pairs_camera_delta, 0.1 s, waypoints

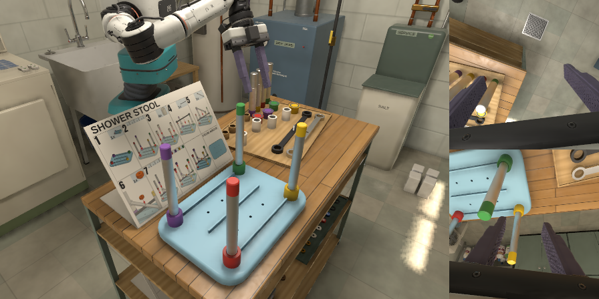R 96 -186 854, 26 95 15, 84 -30 45, 59. L 100 -601 1412, 0 83 55, 15 -55 82, 128. Base. Camera 618, 0 -83 -55

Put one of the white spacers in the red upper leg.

R: position x=+0 y=+20 z=+97 rotation rx=-2.2 ry=+10.0 rz=+5.4 | L: position x=+0 y=+0 z=+0 | base forward=+0 left=+0 turn_left=-0.1
